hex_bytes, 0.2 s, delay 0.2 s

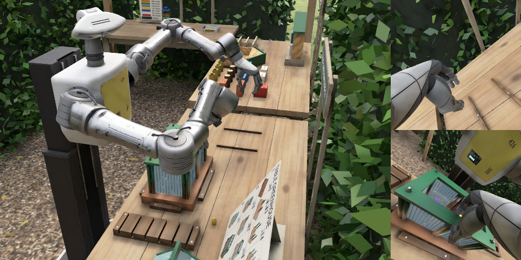R -9 754 1233, 0 100 3, -95 -1 31, 15, tips 16 29 122, 20 72 123, 7 48 67, -11 47 60. L 235 686 1623, 0 100 -1, -94 1 35, 42, tips 14 -22 134, 25 -80 135, 6 -80 135, -11 -80 132. Base. Camera 926, 0 48 88, 100 1 0

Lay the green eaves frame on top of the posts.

80D7FA806800800800FFF800800800800800800800800800800800800800800800800800800983800800800800800800800800800800800800800800800
